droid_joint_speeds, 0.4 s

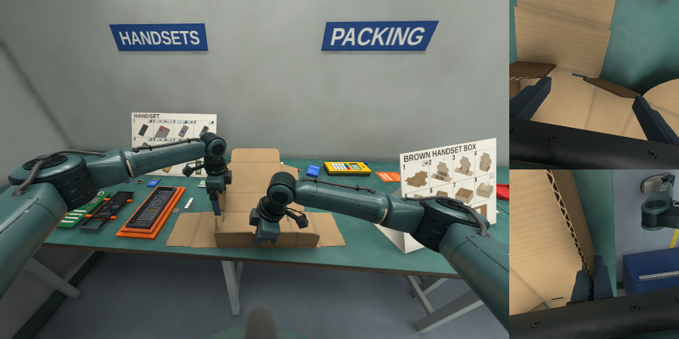R joints 71 24 -84 102 77 -77 -16, 415 3 45, 0 27 -96, -100 -3 -1, 3. L joints 87 26 -93 75 88 -85 -40, 545 134 80, 0 0 -100, 100 2 0, 110. Torso joints 317. Base. Camera 116 2 503, 82 2 -57, 3 -100 0

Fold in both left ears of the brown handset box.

[0.00, 0.00, 0.00, 0.00, 0.00, 0.00, 0.00, 1.00, 0.03, 0.14, 0.03, 0.34, 0.04, -0.09, 0.21, 0.08, 0.000, 0.000, 0.000, 0.000]
